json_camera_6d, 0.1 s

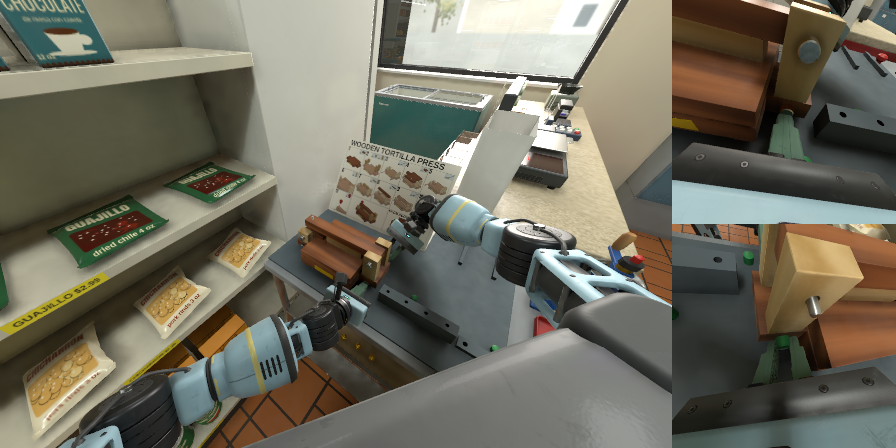R 156 111 730, -64 74 21, -73 -67 12, 17. L 77 187 654, 53 -17 83, 81 39 -44, 0. Base. Head -17 41. Camera 1421, 0 -75 -66
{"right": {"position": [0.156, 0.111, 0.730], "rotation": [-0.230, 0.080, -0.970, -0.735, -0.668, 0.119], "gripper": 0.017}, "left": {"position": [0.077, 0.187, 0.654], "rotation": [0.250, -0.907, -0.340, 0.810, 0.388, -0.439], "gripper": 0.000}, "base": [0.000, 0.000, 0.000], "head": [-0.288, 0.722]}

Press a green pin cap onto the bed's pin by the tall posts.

{"right": {"position": [0.155, 0.111, 0.730], "rotation": [-0.225, 0.077, -0.971, -0.736, -0.667, 0.118], "gripper": 0.000}, "left": {"position": [0.075, 0.188, 0.652], "rotation": [0.248, -0.906, -0.342, 0.810, 0.388, -0.440], "gripper": 0.000}, "base": [0.000, 0.000, 0.000], "head": [-0.288, 0.722]}
